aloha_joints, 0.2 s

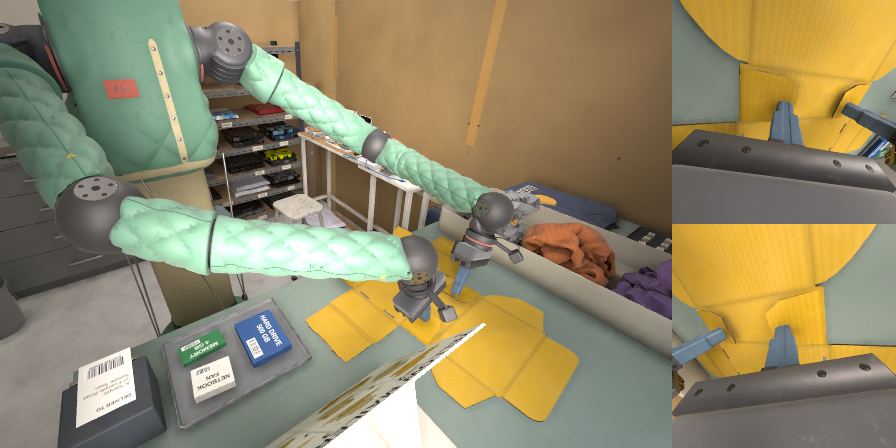R joints 70 -9 -94 54 86 -60 55, 792 371 23, -3 37 -93, 9 -92 -38, 0. L joints 30 51 -30 81 78 -84 16, 778 502 23, 4 -37 -93, 9 -92 37, 0. Torso joints 762. Base. Camera 1095 -70 560, -71 47 -51, 55 83 0
[0.530, 0.894, -0.531, 1.417, 1.361, -1.470, 0.277, 0.00, 1.214, -0.151, -1.637, 0.941, 1.509, -1.042, 0.955, 0.00, 0.762, 0.000, 0.000, 0.000]

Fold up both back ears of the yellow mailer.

[0.572, 0.889, -0.560, 1.411, 1.347, -1.540, 0.316, 0.00, 1.244, -0.138, -1.660, 1.006, 1.448, -1.021, 1.034, 0.00, 0.761, 0.000, 0.000, 0.000]
